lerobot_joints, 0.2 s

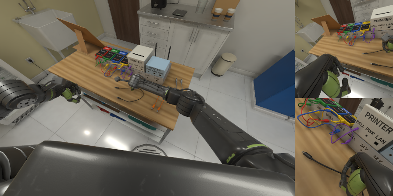R joints 61 -11 -84 54 28 -59 77, 545 178 16, -2 19 -98, 100 5 -1, 0, tips 18 38 106, 19 51 108, 7 45 63, -10 42 56, -22 41 51. L joints 102 113 -105 143 58 -61 68, 323 375 195, 10 -23 -97, -90 -43 1, 9, tips 18 -30 106, 18 -64 108, 6 -43 74, -10 -40 67, -21 -39 59. Torso joints 467. Base. Head 7 57. Camera 92 12 603, 54 6 -84, 12 -99 0
{"right_j1.pos": 60.6, "right_j2.pos": -11.3, "right_j3.pos": -83.9, "right_j4.pos": 53.6, "right_j5.pos": 27.5, "right_j6.pos": -59.1, "right_j7.pos": 77.3, "right_grip.pos": 0, "right_thumb_x.pos": 17.5, "right_thumb_y.pos": 37.8, "right_thumb_z.pos": 106.3, "right_index_x.pos": 19.2, "right_index_y.pos": 51.0, "right_index_z.pos": 108.0, "right_middle_x.pos": 6.5, "right_middle_y.pos": 44.7, "right_middle_z.pos": 62.6, "right_ring_x.pos": -10.1, "right_ring_y.pos": 42.1, "right_ring_z.pos": 56.1, "right_little_x.pos": -21.8, "right_little_y.pos": 41.5, "right_little_z.pos": 51.1, "left_j1.pos": 102.0, "left_j2.pos": 112.5, "left_j3.pos": -105.3, "left_j4.pos": 143.0, "left_j5.pos": 57.7, "left_j6.pos": -61.2, "left_j7.pos": 68.0, "left_grip.pos": 9, "left_thumb_x.pos": 17.8, "left_thumb_y.pos": -29.8, "left_thumb_z.pos": 106.1, "left_index_x.pos": 17.6, "left_index_y.pos": -64.5, "left_index_z.pos": 107.6, "left_middle_x.pos": 6.5, "left_middle_y.pos": -43.1, "left_middle_z.pos": 74.3, "left_ring_x.pos": -9.8, "left_ring_y.pos": -40.5, "left_ring_z.pos": 66.5, "left_little_x.pos": -21.5, "left_little_y.pos": -38.7, "left_little_z.pos": 59.2, "t1.pos": 467.3, "forward.pos": 0.0, "left.pos": 0.0, "turn_left.pos": 0.0, "pan.pos": 7.0, "tilt.pos": 56.8}

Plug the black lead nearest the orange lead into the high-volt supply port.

{"right_j1.pos": 63.4, "right_j2.pos": -10.2, "right_j3.pos": -84.8, "right_j4.pos": 57.1, "right_j5.pos": 30.3, "right_j6.pos": -61.7, "right_j7.pos": 78.2, "right_grip.pos": 1, "right_thumb_x.pos": 18.5, "right_thumb_y.pos": 42.9, "right_thumb_z.pos": 104.1, "right_index_x.pos": 20.2, "right_index_y.pos": 45.9, "right_index_z.pos": 104.8, "right_middle_x.pos": 6.5, "right_middle_y.pos": 44.7, "right_middle_z.pos": 62.9, "right_ring_x.pos": -10.2, "right_ring_y.pos": 42.2, "right_ring_z.pos": 56.1, "right_little_x.pos": -21.2, "right_little_y.pos": 40.7, "right_little_z.pos": 51.7, "left_j1.pos": 102.0, "left_j2.pos": 112.5, "left_j3.pos": -105.2, "left_j4.pos": 143.0, "left_j5.pos": 57.8, "left_j6.pos": -61.3, "left_j7.pos": 68.0, "left_grip.pos": 9, "left_thumb_x.pos": 17.8, "left_thumb_y.pos": -29.8, "left_thumb_z.pos": 106.1, "left_index_x.pos": 17.3, "left_index_y.pos": -64.9, "left_index_z.pos": 107.4, "left_middle_x.pos": 6.4, "left_middle_y.pos": -43.2, "left_middle_z.pos": 74.5, "left_ring_x.pos": -9.9, "left_ring_y.pos": -40.7, "left_ring_z.pos": 65.9, "left_little_x.pos": -20.8, "left_little_y.pos": -38.6, "left_little_z.pos": 58.7, "t1.pos": 466.8, "forward.pos": 0.0, "left.pos": 0.0, "turn_left.pos": 0.0, "pan.pos": 7.0, "tilt.pos": 56.8}
